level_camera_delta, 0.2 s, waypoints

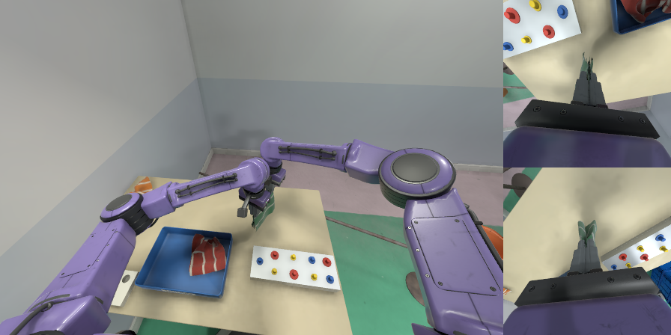R 75 545 430, 2 100 -2, 83 -2 -55, 4. L 13 545 330, 4 100 1, -83 2 55, 5. Base. Head 3 44. Camera 1536, 0 70 72, 100 0 0

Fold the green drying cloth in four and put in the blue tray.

R488490487500517499498 L471490497500516500496 B500500500
